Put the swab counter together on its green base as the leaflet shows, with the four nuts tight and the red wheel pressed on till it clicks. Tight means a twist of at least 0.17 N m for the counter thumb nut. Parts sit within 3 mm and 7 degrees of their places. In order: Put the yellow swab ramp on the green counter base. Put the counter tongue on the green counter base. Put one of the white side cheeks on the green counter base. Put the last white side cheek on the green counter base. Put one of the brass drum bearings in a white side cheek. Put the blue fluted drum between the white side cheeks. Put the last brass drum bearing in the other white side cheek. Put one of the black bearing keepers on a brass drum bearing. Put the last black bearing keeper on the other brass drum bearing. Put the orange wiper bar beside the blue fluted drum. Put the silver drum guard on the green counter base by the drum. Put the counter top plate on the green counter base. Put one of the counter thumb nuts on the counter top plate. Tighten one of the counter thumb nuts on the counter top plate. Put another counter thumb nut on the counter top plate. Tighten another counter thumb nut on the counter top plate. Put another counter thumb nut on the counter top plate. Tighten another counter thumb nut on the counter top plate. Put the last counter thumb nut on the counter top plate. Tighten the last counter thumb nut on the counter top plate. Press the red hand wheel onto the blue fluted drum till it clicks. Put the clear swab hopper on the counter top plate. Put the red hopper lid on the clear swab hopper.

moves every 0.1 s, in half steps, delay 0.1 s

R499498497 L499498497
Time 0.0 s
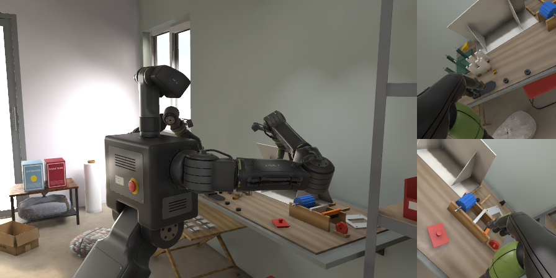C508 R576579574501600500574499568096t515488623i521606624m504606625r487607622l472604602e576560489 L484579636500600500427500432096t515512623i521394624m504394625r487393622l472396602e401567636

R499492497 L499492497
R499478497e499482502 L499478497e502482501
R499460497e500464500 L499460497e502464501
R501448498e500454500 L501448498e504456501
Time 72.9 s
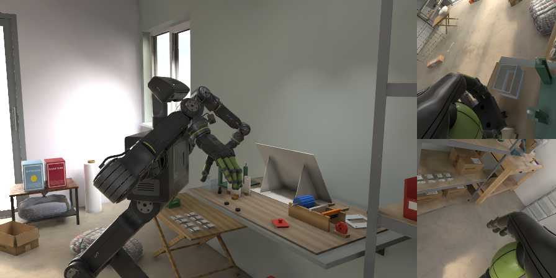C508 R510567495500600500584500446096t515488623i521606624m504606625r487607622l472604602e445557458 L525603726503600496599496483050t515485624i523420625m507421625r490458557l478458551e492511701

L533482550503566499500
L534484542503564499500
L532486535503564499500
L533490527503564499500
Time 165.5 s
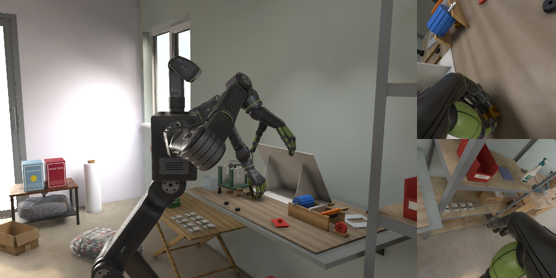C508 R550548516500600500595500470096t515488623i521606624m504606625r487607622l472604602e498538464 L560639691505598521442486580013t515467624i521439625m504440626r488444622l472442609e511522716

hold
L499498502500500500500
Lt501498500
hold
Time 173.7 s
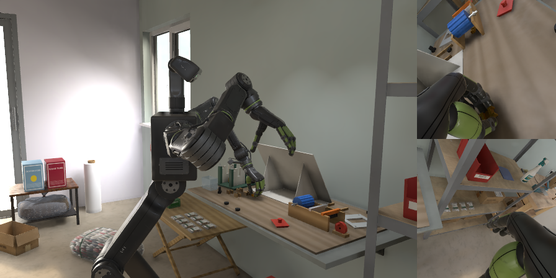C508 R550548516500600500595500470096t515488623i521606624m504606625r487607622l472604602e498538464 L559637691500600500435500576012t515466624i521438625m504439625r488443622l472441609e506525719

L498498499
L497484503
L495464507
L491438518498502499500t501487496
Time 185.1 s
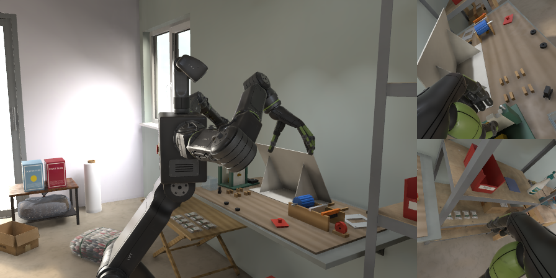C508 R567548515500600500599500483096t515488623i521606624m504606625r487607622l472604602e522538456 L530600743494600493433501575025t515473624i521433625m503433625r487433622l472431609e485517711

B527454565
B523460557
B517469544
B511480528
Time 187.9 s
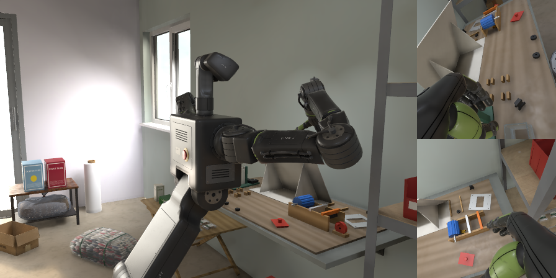C508 R590545563465564569589546503096t515488623i521606624m504606625r487607622l472604602e581535459 L510600731496600492417501556025t515473624i521433625m503433625r487433622l472431609e473518690

R462462582546526580500e520492526
R466460577541528587500e520492526
R472456571534530593500e521490529
R481458565531530598500e520490528
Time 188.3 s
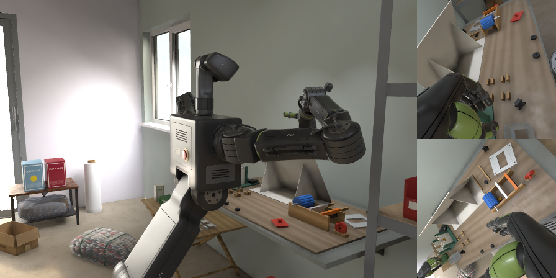C508 R582536582459513590551586511096t515488623i521606624m504606625r487607622l472604602e586534465 L510600731496600492417501556025t515473624i521433625m503433625r487433622l472431609e473518690

R489460560525528601500e520492528
R496464552521526601500e519494530
R504468548518526602500e517490530
R512476543515524601500e515488529
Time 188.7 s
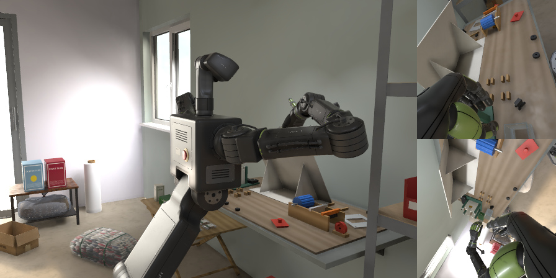C508 R580526596485472595484595525096t515488623i521606624m504606625r487607622l472604602e590532472 L510600731496600492417501556025t515473624i521433625m503433625r487433622l472431609e473518690

R516482538512522598500
R519488535509520593500
R521494531509518588500
R523498525509516582500
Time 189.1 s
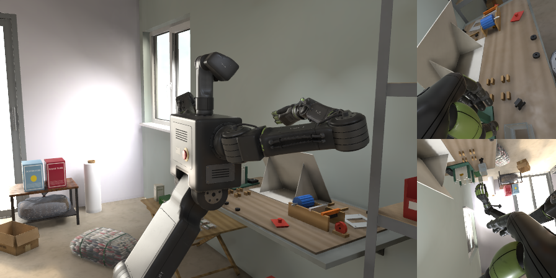C508 R586522605525467591431560541096t515488623i521606624m504606625r487607622l472604602e593529478 L510600731496600492417501556025t515473624i521433625m503433625r487433622l472431609e473518690

R522500521508514573500
R522502516506512566500
R521504514507510558500
R519506511506510547500e506496519
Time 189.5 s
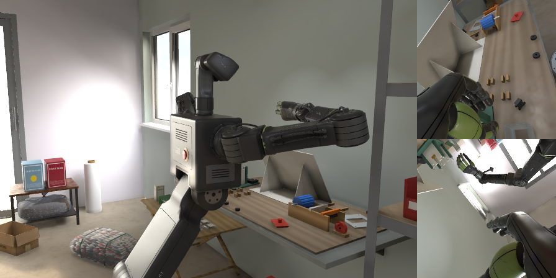C508 R592523610549483585415512552096t515488623i521606624m504606625r487607622l472604602e595527482 L510600731496600492417501556025t515473624i521433625m503433625r487433622l472431609e473518690

R514504509505508538500e503488514
R509502505504506529500e502492511
R508502501503504520500e502496507
R504500499502502511500e502500505
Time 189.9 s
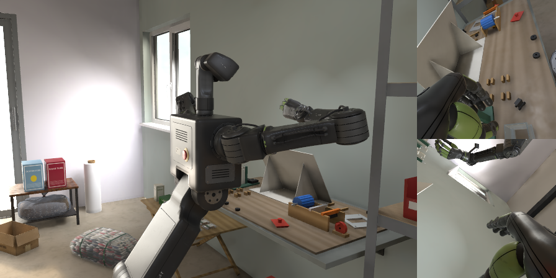C508 R596524613558496582419484556096t515488623i521606624m504606625r487607622l472604602e596527485 L510600731496600492417501556025t515473624i521433625m503433625r487433622l472431609e473518690

hold
hold
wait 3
R498498495
R496496492
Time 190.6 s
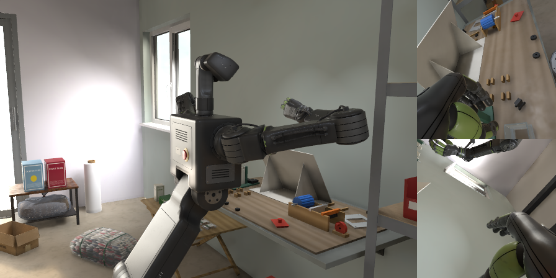C508 R597525613559498581420479557096t515488623i521606624m504606625r487607622l472604602e596527486 L510600731496600492417501556025t515473624i521433625m503433625r487433622l472431609e473518690

hold
hold
hold
hold
R501498498501502503500
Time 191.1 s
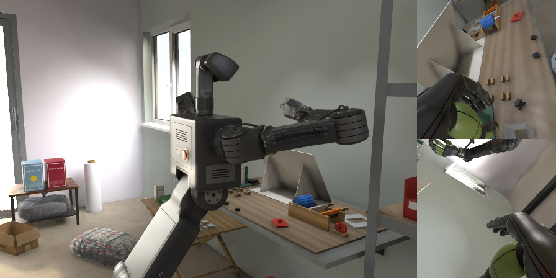C508 R596525613559498581420480557096t515488623i521606624m504606625r487607622l472604602e596526485 L510600731496600492417501556025t515473624i521433625m503433625r487433622l472431609e473518690

R504500499502504511500
R509502503503506520500
R515506505503508527500e508510513
R519512507503510533500e509516516
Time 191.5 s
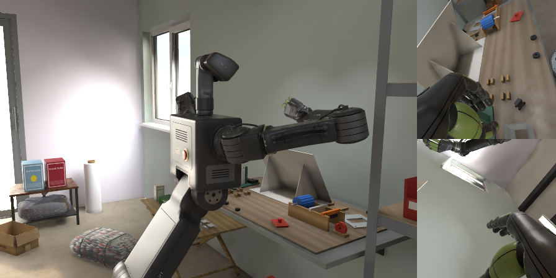C508 R598525614561503579425470559096t515488623i521606624m504606625r487607622l472604602e596526486 L510600731496600492417501556025t515473624i521433625m503433625r487433622l472431609e473518690

R525520507504514542500e510516520
R530530506501518549500e510516519
R530542506497522554500e512516521
R530556505494524557500e511524527
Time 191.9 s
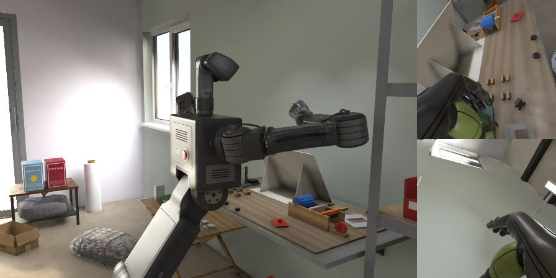C508 R604532615566523572446448566096t515488623i521606624m504606625r487607622l472604602e598529489 L510600731496600492417501556025t515473624i521433625m503433625r487433622l472431609e473518690

R527570501490526558500e511526527
R522586497483526560500e510522525
R511596493478526560500e510522525
R498602489474526561500e509524527
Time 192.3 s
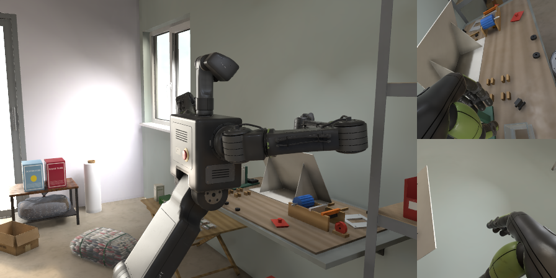C508 R610550615560558556485440578096t515488623i521606624m504606625r487607622l472604602e601534494 L510600731496600492417501556025t515473624i521433625m503433625r487433622l472431609e473518690

R483604481470522559500e508526526
R470602477467520556500e508528526
R459592472467516550500e506524525
R454586469467512545500e505522523
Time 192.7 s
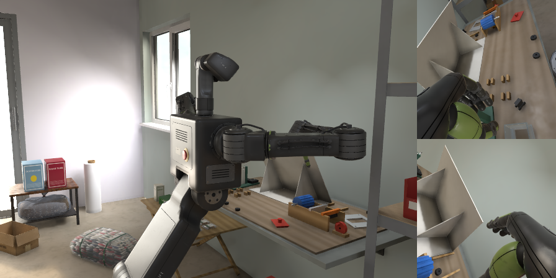C508 R605574611535588531522460589096t515488623i521606624m504606625r487607622l472604602e602540500 L510600731496600492417501556025t515473624i521433625m503433625r487433622l472431609e473518690

R450572467468508542500e505518523
R451556470470504536500e503514522
R457546472475502529500e501514520
R466528477482502521500e501510515
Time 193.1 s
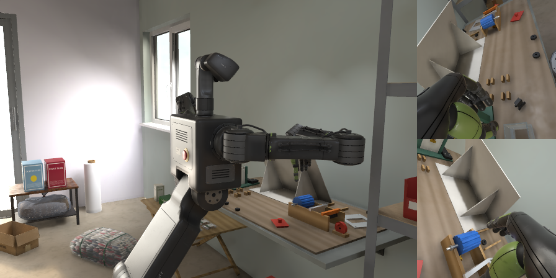C508 R593590604509599508534489593096t515488623i521606624m504606625r487607622l472604602e603545503 L510600731496600492417501556025t515473624i521433625m503433625r487433622l472431609e473518690

R474518482486502514500e502512507
R486508491e501506509
R497500497499500502500
hold
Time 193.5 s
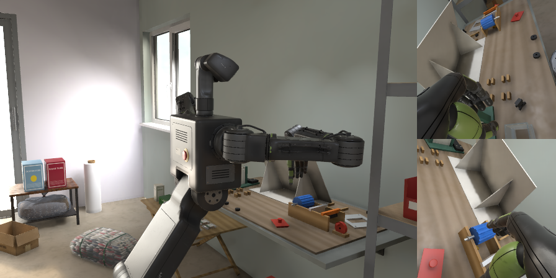C508 R589594601500600500536500593096t515488623i521606624m504606625r487607622l472604602e603547505 L510600731496600492417501556025t515473624i521433625m503433625r487433622l472431609e473518690

R499494497
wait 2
Ri501500500r500495501
Rm501500500r500472499l501485506
Ri502500500m502500500r501440477l505454502
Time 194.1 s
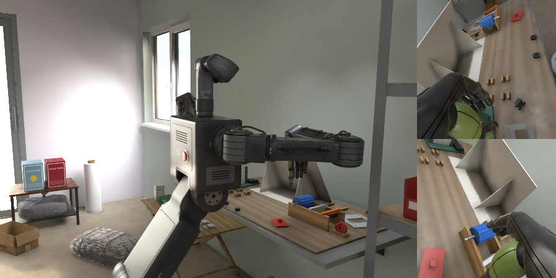C508 R589593601500600500536500593096t515488623i521606624m504606625r487606622l472604602e603547505 L510600731496600492417501556025t515473624i521433625m503433625r487433622l472431609e473518689

Rr502441452l507436478
Rr504465447l506452454
Rl504480458
Rl501499479
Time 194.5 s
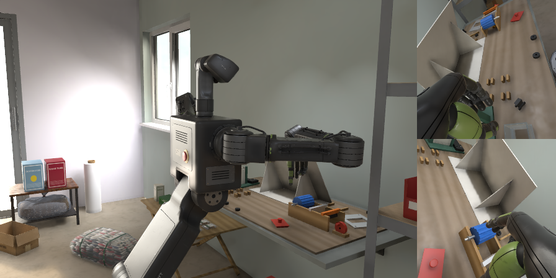C508 R589593601500600500536500593096t515488623i523606624m506606625r490540579l478540584e603547505 L510600731496600492417501556025t515473624i521433625m503433625r487433622l472431609e473518689

Rr500500498l500502494
R503502503500494500500t500509501i501487501m500490500r500500499l501501496
R510508519500480500500t500512501i501485501m500488500
R518516534500464500500t500513501m500488500
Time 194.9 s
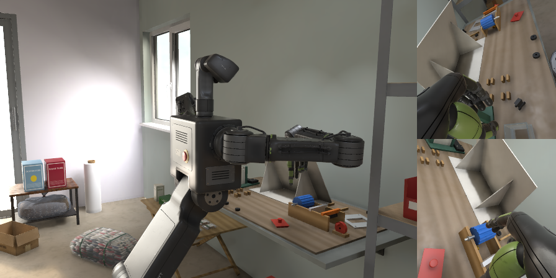C508 R589593601500600500534500594096t515489623i523603625m506604625r490540567l478539561e603547505 L510600731496600492417501556025t515473624i521433625m503433625r487433622l472431609e473518689

R525524547500450500500t500505500i500496500m500495500
R531528556501444498500t500504500m500495500
R532530558503442499500t500506500i499497500m500498500
R533528556503440499500t500502500i499500500m500498500
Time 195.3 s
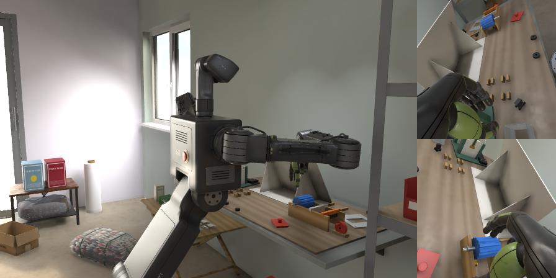C508 R594599611500600499501501600076t515501624i524591626m506593625r490540566l479539560e604550513 L510600731496600492417501556025t515473624i521433625m503433625r487433622l472431609e473518689

R533528555501440498500
R530526551501446498500i500501500
R522522540503458499500
R515514524503472499500
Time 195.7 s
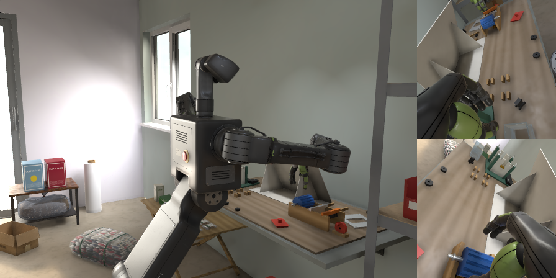C508 R601605623499600499460501591072t515503624i523590626m506591625r490540566l479539560e602557530 L510600731496600492417501556025t515473624i521433625m503433625r487433622l472431609e473518689

R505504508501486498500
R501498498501496498500
hold
hold
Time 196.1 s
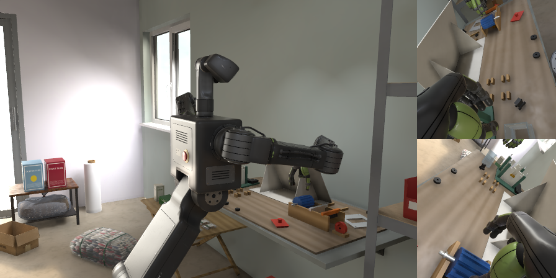C508 R603607627499600499448500585072t515503624i523590625m506591625r490540566l479539560e600559536 L510600731496600492417501556025t515473624i521433625m503433625r487433622l472431609e473518689

hold
hold
R500498500
hold
R499498497
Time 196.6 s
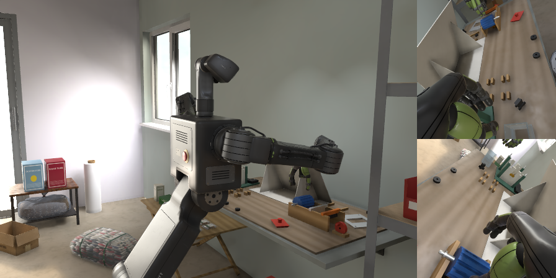C508 R603607627500600499448500585072t515503624i523590625m506591625r490540566l479539560e600559537 L510600731496600492417501556025t515473624i521433625m503433625r487433622l472431609e473518689

hold
hold
R505518493
R510536489
R514550486
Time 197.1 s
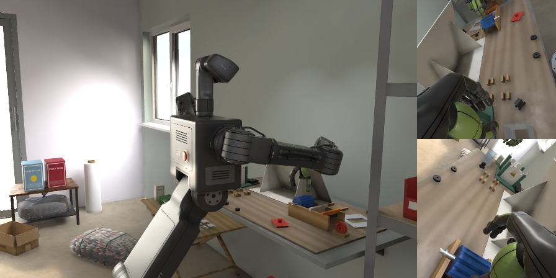C508 R604610627500600499448500585072t515503624i523590625m506591625r490540566l479539560e600560536 L510600731496600492417501556025t515473624i521433625m503433625r487433622l472431609e473518689

R513554488503498499500e495524502
R505554491
R501546496
R499534497500500500500
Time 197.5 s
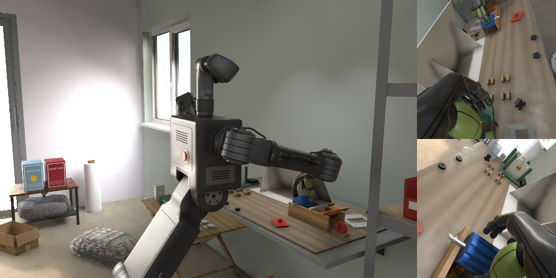C508 R606621625500600500447500585072t515503624i523590625m506591625r490540566l479539560e598565536 L510600731496600492417501556025t515473624i521433625m503433625r487433622l472431609e473518689

R499522497
R498510499
hold
hold
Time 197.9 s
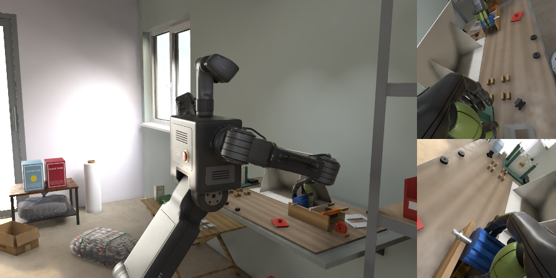C508 R606626625500600500447500585072t515503624i523590625m506591625r490540566l479539560e597569537 L510600731496600492417501556025t515473624i521433625m503433625r487433622l472431609e473518689

Rt500505500i500496500m500495500
hold
Rt500505500i500495500m500495500
Rt500505500i500495500m501495500
Rt500505500m501495500
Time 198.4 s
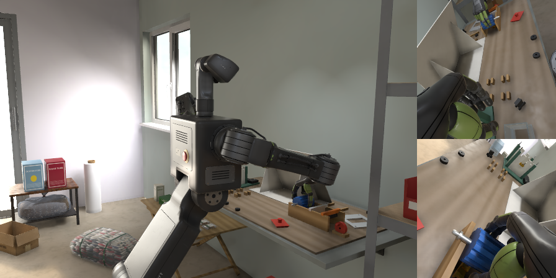C508 R606626625500600500447500585064t515508624i523586625m506586625r490540566l479539560e597569537 L510600731496600492417501556025t515473624i521433625m503433625r487433622l472431609e473518689

Ri501500500m500495500
Rt500504500m500499500
Rt500507500i500496500m500496499
Rt501524496i499487499m500488497r500500497l500500498
Rt503538490i498480497m499480495
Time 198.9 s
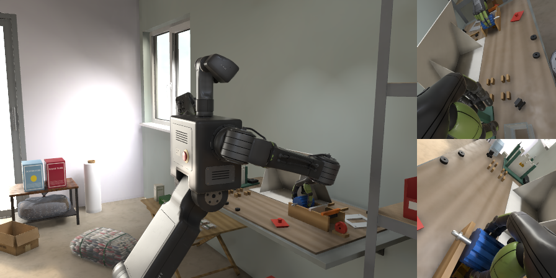C508 R606626625500600500447500585057t515512624i524584625m506583626r490540566l479539560e597569537 L510600731496600492417501556025t515473624i521433625m503433625r487433622l472431609e473518689

Rt503541488i498478497m499478494r500500497l501500497
Rt504542487i498477496m499476494r500500497
Rl501501498
Rr500500497l500500498
Rr500500497l500500498
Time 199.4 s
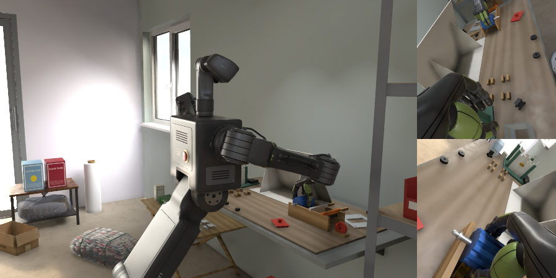C508 R606626625500600500447500585053t515514624i523582625m506582625r490540561l479540556e597569537 L510600731496600492417501556025t515473624i521433625m503433625r487433622l472431609e473518689

hold
Rt503542486r500501497l500501498
hold
R499496496
Rr500501499l500501498
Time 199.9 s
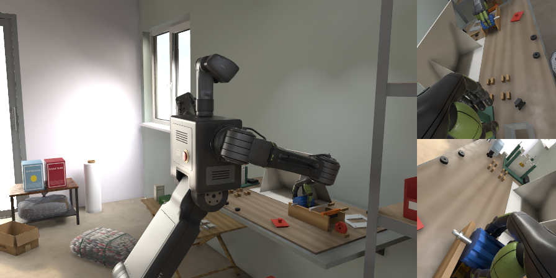C508 R606626625500600500447500585053t515514624i523582625m506582625r490541558l478541553e597569537 L510600731496600492417501556025t515473624i521433625m503433625r487433622l472431609e473518689

hold
R499496497
Rr500501499
hold
R499490497
R497474497
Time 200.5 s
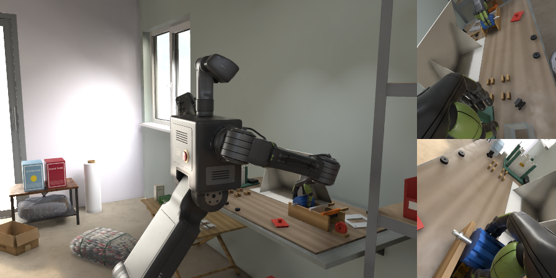C508 R606626625500600500447500585053t515514624i524582625m506582625r490542556l478542551e597569537 L510600731496600492417501556025t515473624i521433625m503433625r487433622l472431609e473518689

R499454497
R499440497
R499434496
R498436489500504500500e512464490
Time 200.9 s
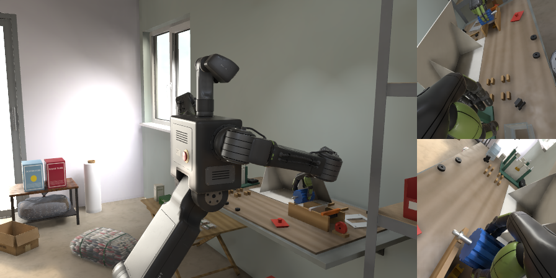C508 R606617625500600500447500585053t515514624i523582625m506582625r490542556l478542551e599565536 L510600731496600492417501556025t515473624i521433625m503433625r487433622l472431609e473518689

R498440471500510500500e517462466
R498452435500524500500
R497464401500536500500
R495470379499544502500
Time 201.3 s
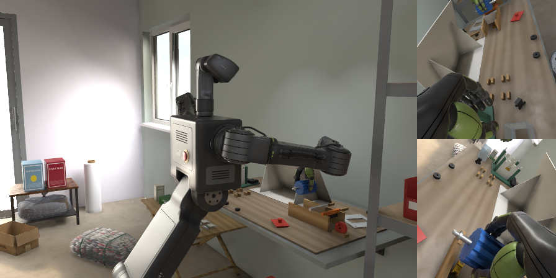C508 R606606616500600500458500591053t515514624i523582625m506582625r490542556l478542551e602558526 L510600731496600492417501556025t515473624i521433625m503433625r487433622l472431609e473518689

R492466374501546503500
R490466373502546501500
R490468375500546500500e467470367
R491470382499544502500e458472381
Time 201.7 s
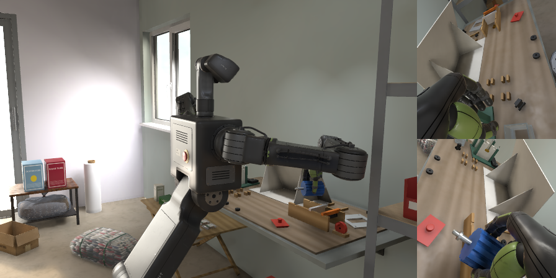C508 R604600589501600501491499600053t515514624i523582625m506582625r490542556l478542551e601554494 L510600731496600492417501556025t515473624i521433625m503433625r487433622l472431609e473518689

R493472395499538502500e455474401
R495480424497528501500
R498486453497518501500
R499492478
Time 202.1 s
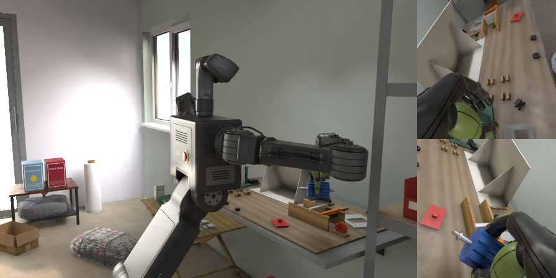C508 R603595570501600501517499599053t515514624i523582625m506582625r490542556l478542551e592548472 L509600731496600492417501556025t515473624i521433625m503433625r487433622l472431609e473519690

hold
R499498497500500500500
hold
hold
